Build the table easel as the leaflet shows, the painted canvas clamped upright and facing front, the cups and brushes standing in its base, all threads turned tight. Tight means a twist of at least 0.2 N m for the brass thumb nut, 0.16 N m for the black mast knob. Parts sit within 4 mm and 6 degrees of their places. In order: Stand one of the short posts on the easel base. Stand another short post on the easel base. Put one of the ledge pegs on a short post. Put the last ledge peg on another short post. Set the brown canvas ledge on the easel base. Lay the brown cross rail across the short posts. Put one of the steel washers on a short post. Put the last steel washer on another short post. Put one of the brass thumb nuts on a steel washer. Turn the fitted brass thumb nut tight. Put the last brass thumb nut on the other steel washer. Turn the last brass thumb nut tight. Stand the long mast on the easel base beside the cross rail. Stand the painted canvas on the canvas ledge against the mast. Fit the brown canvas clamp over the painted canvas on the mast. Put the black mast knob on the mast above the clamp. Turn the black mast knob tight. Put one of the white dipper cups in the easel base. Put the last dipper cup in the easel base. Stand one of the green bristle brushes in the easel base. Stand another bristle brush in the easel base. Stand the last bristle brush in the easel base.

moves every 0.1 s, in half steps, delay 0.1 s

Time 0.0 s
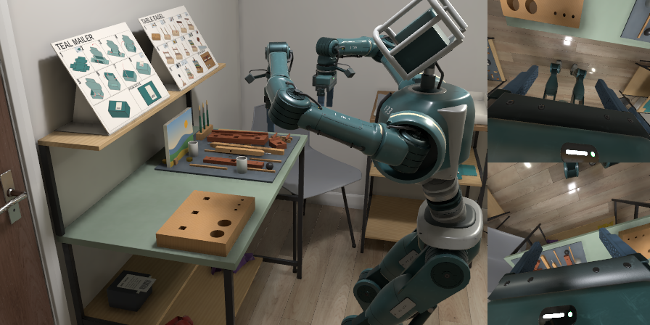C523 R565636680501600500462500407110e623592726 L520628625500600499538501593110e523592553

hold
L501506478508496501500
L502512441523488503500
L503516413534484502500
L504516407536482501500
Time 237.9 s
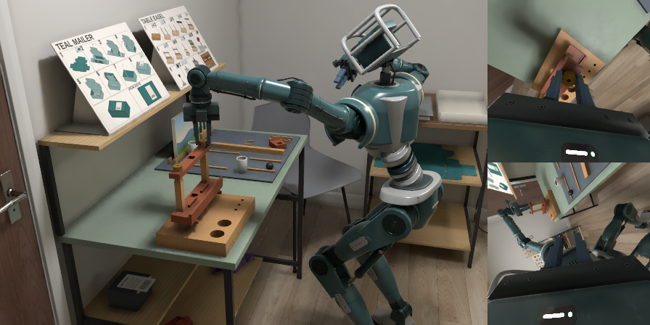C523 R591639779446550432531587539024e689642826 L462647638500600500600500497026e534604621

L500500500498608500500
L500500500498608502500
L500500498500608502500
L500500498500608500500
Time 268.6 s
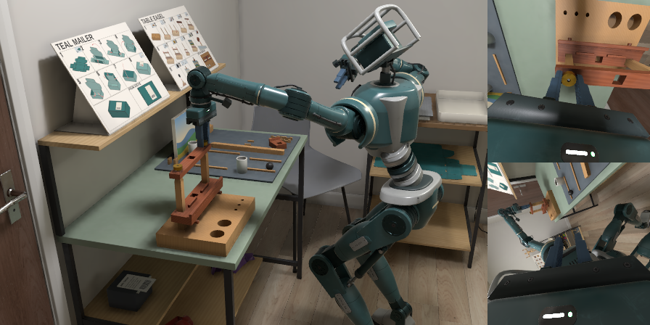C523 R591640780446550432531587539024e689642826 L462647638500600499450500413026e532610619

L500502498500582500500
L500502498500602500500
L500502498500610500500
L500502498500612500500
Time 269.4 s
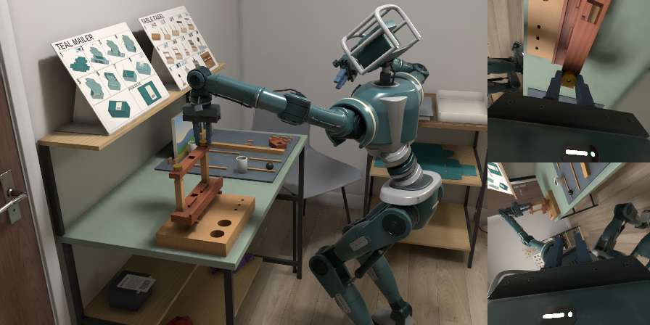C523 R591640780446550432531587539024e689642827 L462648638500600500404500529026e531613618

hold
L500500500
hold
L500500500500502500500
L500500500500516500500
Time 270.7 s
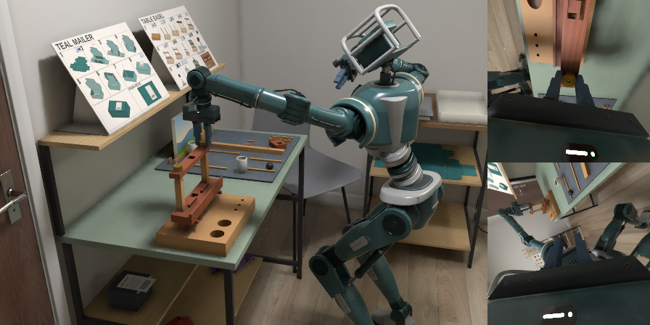C523 R591640780446550432531587539024e689642827 L462648638501600500410501544026e531612618

L500500500500518500500
L500500500500526500500
L502500500500536502500
L502500500500528502500
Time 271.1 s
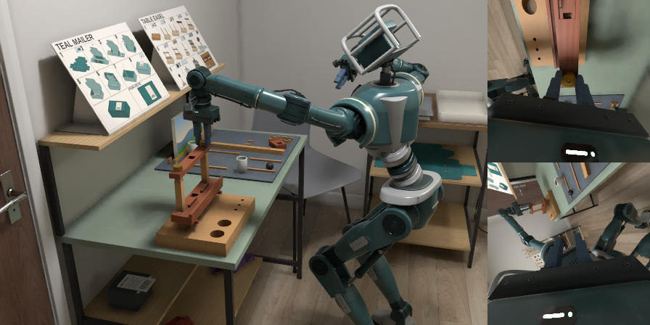C523 R591640780446550432531587539024e689642827 L462648638501600500417501555026e531613618

L500500500
hold
hold
hold
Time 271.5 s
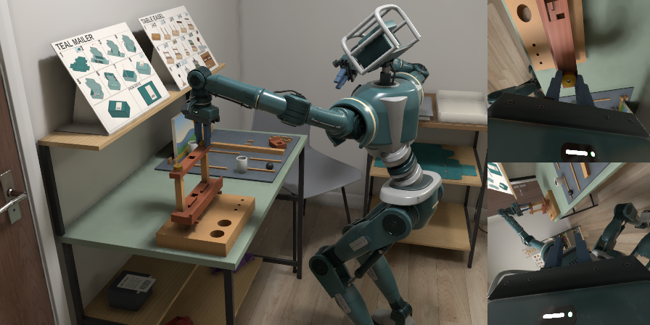C523 R591640780446550432531587539024e689642827 L462648638500600500424500565025e531613618

L500500500500500500512
hold
hold
hold
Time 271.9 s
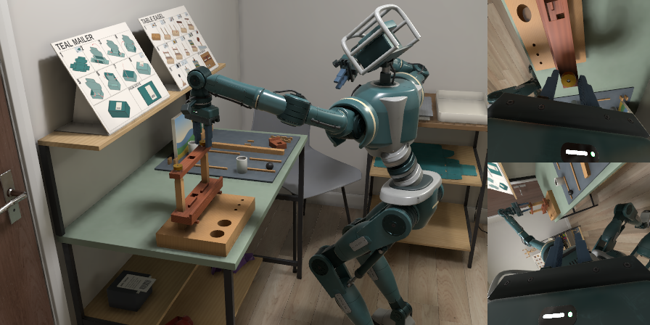C523 R591640780446550432531587539024e689642826 L462648638500600500424500565037e531613618

L500498500
L500488500
L500474500
L500466500
L500466500
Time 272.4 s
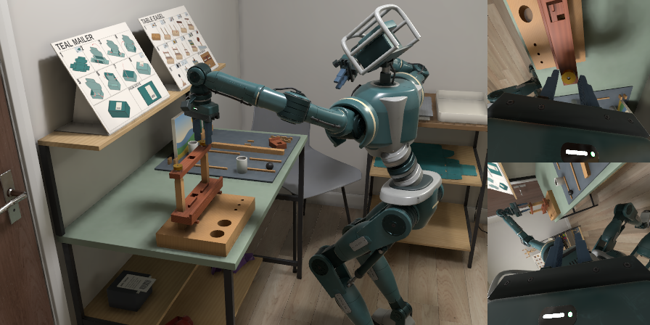C523 R591640780446550432531587539024e689642827 L462644638500600500424500565037e531612619

L500478500
L500490500
hold
hold
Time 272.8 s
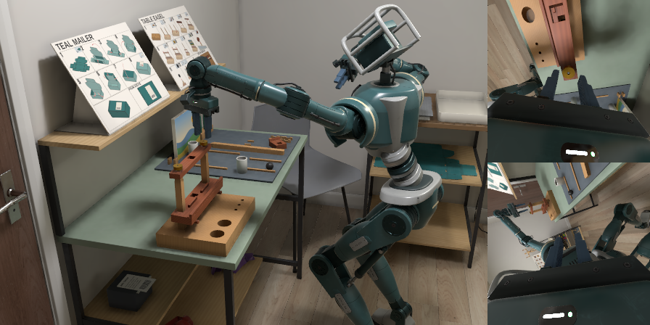C523 R591640780446550432531587539024e689642826 L462640638500600500424500565037e531609621

R487484512507510491500 L519496524506504511500e528502470
R475466523512520482500 L537496550511508525500e550524439
R471458528513526478500 L539510564516510530500
R469458528513528478500 L525532569518510530500
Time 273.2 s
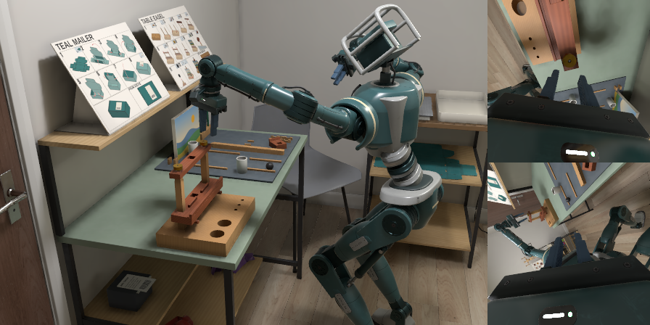C523 R588635783445558440541581541024e683641829 L467640645488599506428488568037e536610615

R467458528515528480500 L508552576518512526500
R469458528516528482500 L497562581517516522500
R469458528514528482500 L502556589516520514500e485558496
R469458528514530482500 L517544595513526508500e492522501
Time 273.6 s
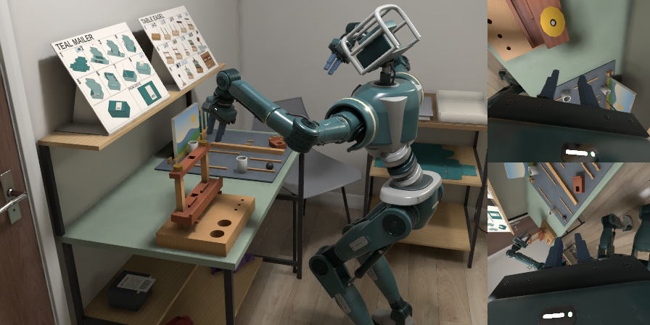C523 R581626789444572459561569538024e669634833 L468651661472594520439467572037e536629607

R472458530514530484500 L536536592510528503500e492514503
R475460527514528486500 L548534588512532500500e490524503
R484476516509518491500 L557536581514534500500e503510496
L562538573514534500500e519486487
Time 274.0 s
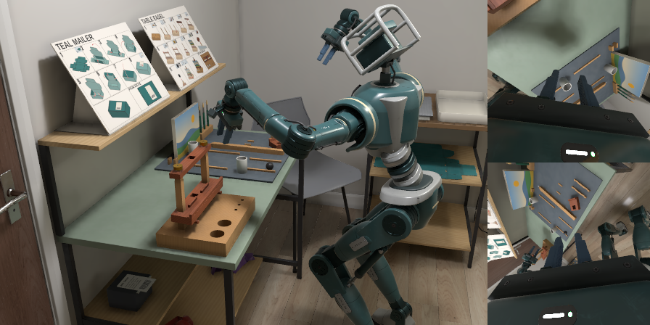C523 R575618795447582477576558531024e657623832 L476659680476591534456459580037e534634607

R500500502 L565538568516532502500e521478489
L561538565514530502500e513488492
L537524539510520501500e506496497
L516510514
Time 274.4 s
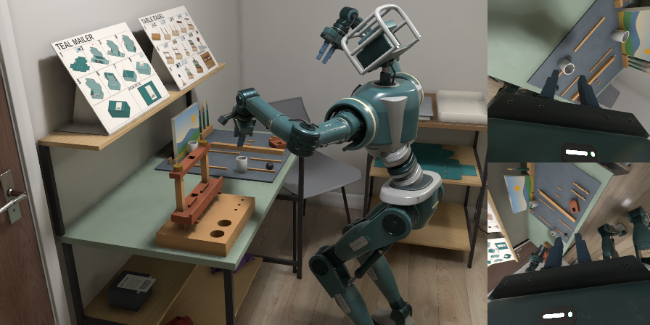C523 R575617795447582479576557530024e656621832 L489667694484587547475450583037e537632605

hold
hold
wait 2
B498498505
B492492519
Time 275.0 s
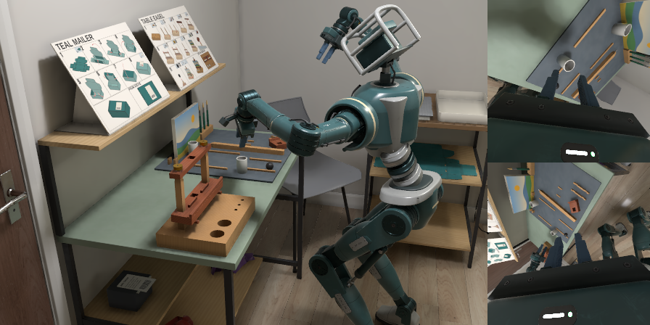C523 R575617795447582478576557530024e656621832 L490667695485586548476449583037e538632605

B485484537
B480479550
B479477553
B482481546
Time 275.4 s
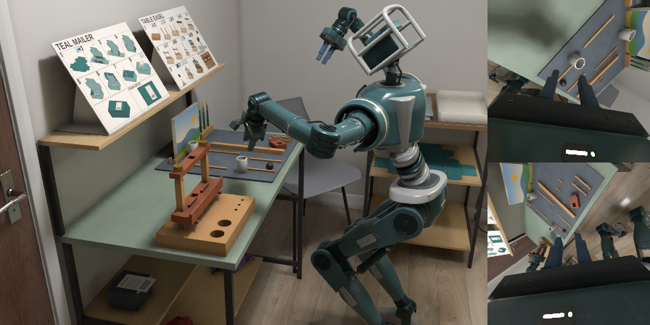C523 R574617791449582474573557537024e651621835 L499667683480586547469449580037e555632598

B488487530
B498495512
B511500505
L496502501 B526501510
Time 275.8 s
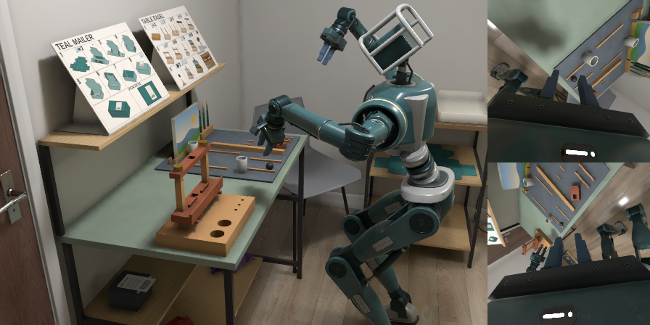C523 R575617787452582469569558544024e647621838 L510667672476586545461449577037e574632593

B540499519
B551498525
B558498529
B561499531
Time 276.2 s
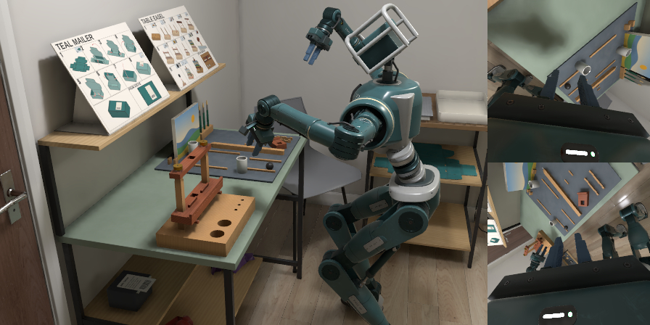C523 R557617791453582467567558547024e627621845 L498667673474586544458449575037e565632597

B561499531
B557499529
B549499525
B537499519
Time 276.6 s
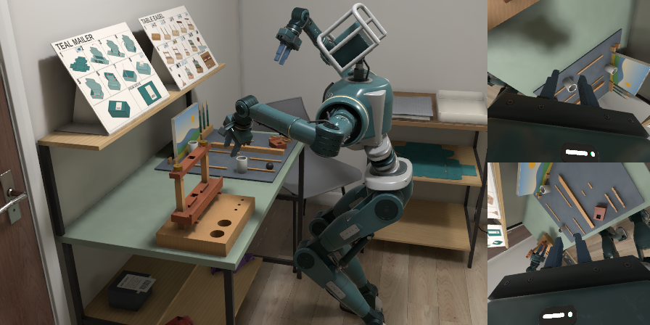C523 R527618795457582462562557553024e592621855 L479667672470586541451449571037e553632603

B524499512
hold
hold
hold
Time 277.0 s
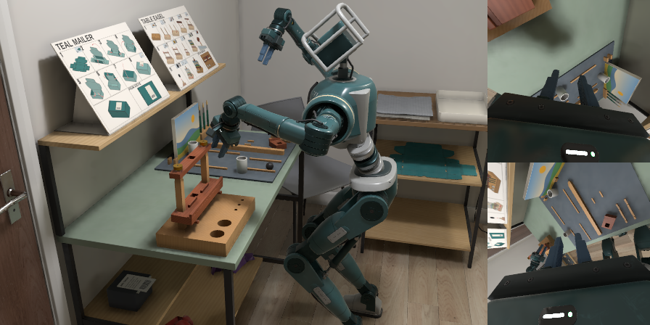C523 R513618796458582461560557555024e576621859 L470667671469586540448449569037e547632605

hold
hold
hold
hold
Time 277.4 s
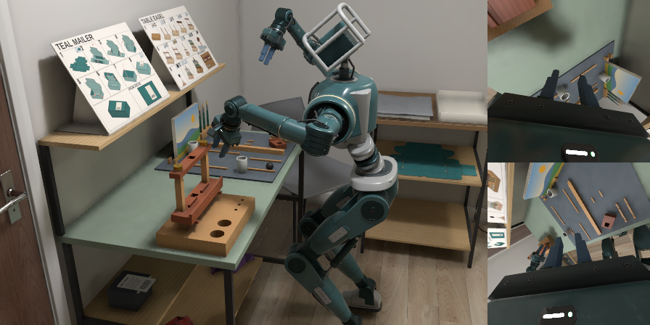C523 R514617796458582461560557555024e577621859 L471667671469586540448449569037e547632605

L502522534504514501500
L507544568509528505500
L509556584511536505500
L511552583511536507500
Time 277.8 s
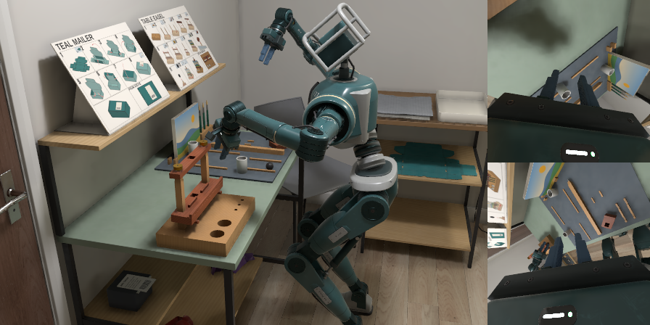C523 R514617796458582461560557555024e577621859 L472673680473584547458446573037e544636605

L511552587509534507500
L512550589507532505500
L502538595502530502500
L491528598496528501500
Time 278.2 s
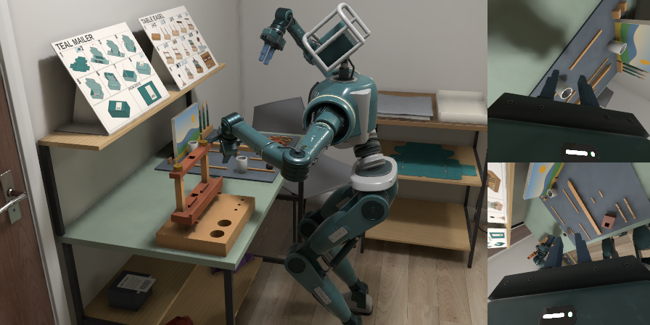C523 R514617796458582461560557555024e577621859 L474684699483580558479440577037e533654610

L485518601490526499500
L485514603486524498500
L487512603484522498500
L487510601482520498500
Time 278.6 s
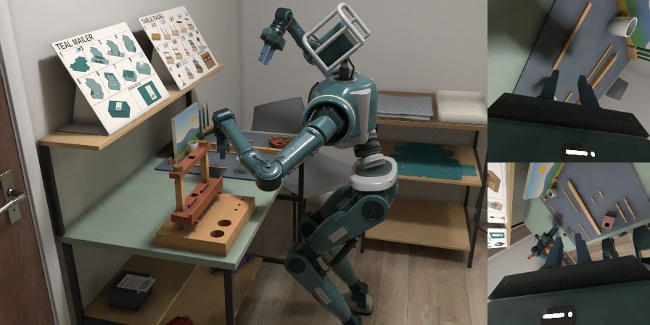C523 R514617796458582461560557555024e577621859 L472688721495585553494447584037e513671630

L487508599480520499500
L487508599478520499500
L487510599478520501500
L489510598478518503500
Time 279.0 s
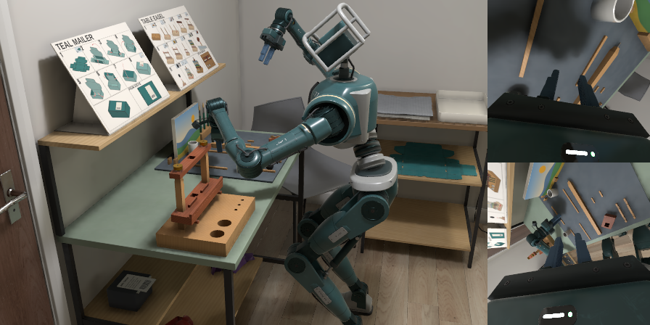C523 R514617796458582461560557555024e577621859 L469690742503592539507460592037e498671655

L489510598476518505500
L489510598477518507500
L492508596475518507500
L496504589473518508500
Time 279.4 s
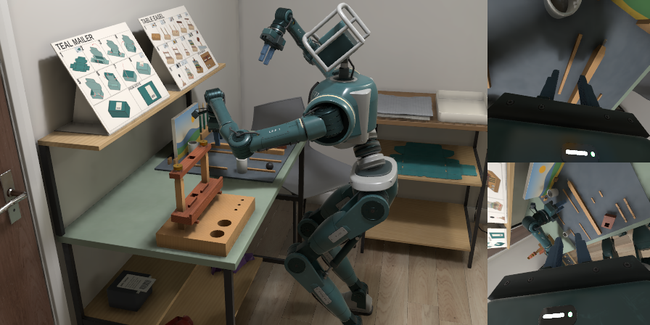C523 R514617796458582461560557555024e577621859 L467692762504597522521478595037e492664681

L499498573475516507500
L503494552479512507500
L502494532484508504500
L503496520490504503500
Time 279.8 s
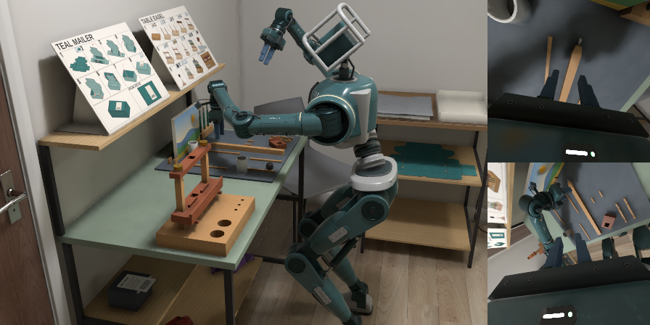C523 R514617796458582461560557555024e577621859 L467691776501600504532496595037e494654705

L502498512494502503500
hold
L498500502
hold
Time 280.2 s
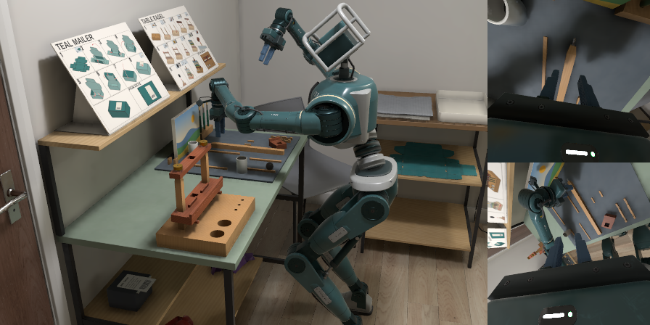C523 R514617796458582461560557555024e577621859 L467691778500600500533500594037e496651711

hold
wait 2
L502518498498502498500
L504538497
L504542497498500498500
